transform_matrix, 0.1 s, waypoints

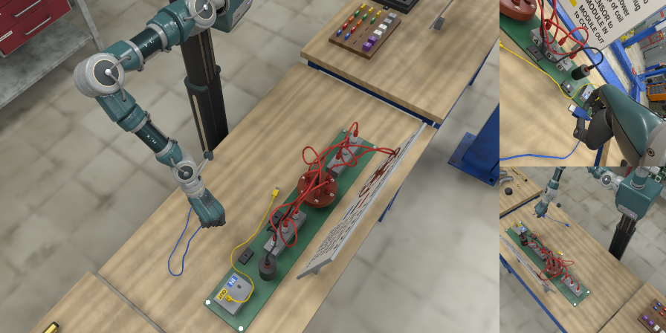R 285 -551 975, -16 -21 -97, 99 -9 -14, 6, tips 19 32 106, 18 60 109, 6 45 62, -10 43 56, -22 41 51. Base. Camera 721 -949 2181, -29 44 -85, 87 49 -5
matrix: 0.060 0.986 -0.158 0.285 0.973 -0.093 -0.209 -0.551 -0.221 -0.141 -0.965 0.975; gripper: 0.006; thumb: 0.019 0.032 0.106; index: 0.018 0.060 0.109; middle: 0.006 0.045 0.062; ring: -0.010 0.043 0.056; little: -0.022 0.041 0.051
base: 0.000 0.000 0.000

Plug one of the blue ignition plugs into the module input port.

matrix: 0.047 0.986 -0.157 0.299 0.948 -0.094 -0.304 -0.564 -0.314 -0.134 -0.940 0.976; gripper: 0.000; thumb: 0.020 0.048 0.098; index: 0.022 0.042 0.096; middle: 0.006 0.044 0.063; ring: -0.011 0.043 0.055; little: -0.021 0.041 0.051
base: 0.000 -0.001 0.000
